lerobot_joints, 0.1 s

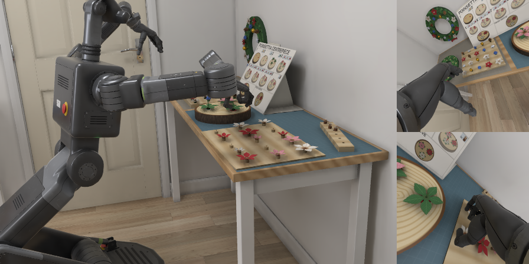R joints 108 38 -90 104 58 -91 84, 583 -166 73, 0 -4 -100, 95 -33 1, 33, tips 15 14 109, 15 80 110, 6 44 74, -10 40 66, -21 39 59. L joints 117 73 -62 102 85 -98 28, 477 395 264, 0 0 -100, -100 0 0, 96, tips 15 12 123, 21 -106 124, 4 -106 125, -13 -107 122, -28 -104 102. Torso joints 157. Base. Camera -377 -1479 501, 48 82 -30, 85 -52 -5
{"right_j1.pos": 107.6, "right_j2.pos": 38.0, "right_j3.pos": -89.9, "right_j4.pos": 104.1, "right_j5.pos": 57.6, "right_j6.pos": -90.5, "right_j7.pos": 83.6, "right_grip.pos": 34, "right_thumb_x.pos": 15.1, "right_thumb_y.pos": 13.9, "right_thumb_z.pos": 108.7, "right_index_x.pos": 15.4, "right_index_y.pos": 79.5, "right_index_z.pos": 109.8, "right_middle_x.pos": 6.1, "right_middle_y.pos": 43.7, "right_middle_z.pos": 74.1, "right_ring_x.pos": -9.8, "right_ring_y.pos": 40.2, "right_ring_z.pos": 65.8, "right_little_x.pos": -21.1, "right_little_y.pos": 39.5, "right_little_z.pos": 59.1, "left_j1.pos": 116.7, "left_j2.pos": 72.7, "left_j3.pos": -62.2, "left_j4.pos": 102.3, "left_j5.pos": 85.2, "left_j6.pos": -98.0, "left_j7.pos": 27.8, "left_grip.pos": 100, "left_thumb_x.pos": 15.1, "left_thumb_y.pos": 12.0, "left_thumb_z.pos": 123.1, "left_index_x.pos": 21.1, "left_index_y.pos": -105.7, "left_index_z.pos": 124.2, "left_middle_x.pos": 4.0, "left_middle_y.pos": -106.2, "left_middle_z.pos": 125.3, "left_ring_x.pos": -12.5, "left_ring_y.pos": -106.9, "left_ring_z.pos": 121.5, "left_little_x.pos": -28.1, "left_little_y.pos": -104.4, "left_little_z.pos": 102.2, "t1.pos": 157.4, "forward.pos": 0.0, "left.pos": 0.0, "turn_left.pos": 0.0}

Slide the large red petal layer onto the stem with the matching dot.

{"right_j1.pos": 106.6, "right_j2.pos": 47.6, "right_j3.pos": -90.3, "right_j4.pos": 110.8, "right_j5.pos": 56.9, "right_j6.pos": -90.9, "right_j7.pos": 86.5, "right_grip.pos": 35, "right_thumb_x.pos": 15.2, "right_thumb_y.pos": 13.7, "right_thumb_z.pos": 108.4, "right_index_x.pos": 15.4, "right_index_y.pos": 79.2, "right_index_z.pos": 109.7, "right_middle_x.pos": 6.1, "right_middle_y.pos": 43.8, "right_middle_z.pos": 73.5, "right_ring_x.pos": -9.8, "right_ring_y.pos": 40.2, "right_ring_z.pos": 65.8, "right_little_x.pos": -21.7, "right_little_y.pos": 39.5, "right_little_z.pos": 58.4, "left_j1.pos": 116.7, "left_j2.pos": 72.7, "left_j3.pos": -62.2, "left_j4.pos": 102.3, "left_j5.pos": 85.2, "left_j6.pos": -98.0, "left_j7.pos": 27.8, "left_grip.pos": 100, "left_thumb_x.pos": 15.1, "left_thumb_y.pos": 12.0, "left_thumb_z.pos": 123.1, "left_index_x.pos": 21.1, "left_index_y.pos": -105.7, "left_index_z.pos": 124.2, "left_middle_x.pos": 4.0, "left_middle_y.pos": -106.2, "left_middle_z.pos": 125.3, "left_ring_x.pos": -12.5, "left_ring_y.pos": -106.9, "left_ring_z.pos": 121.5, "left_little_x.pos": -28.1, "left_little_y.pos": -104.4, "left_little_z.pos": 102.2, "t1.pos": 157.4, "forward.pos": 0.1, "left.pos": -0.1, "turn_left.pos": 0.0}
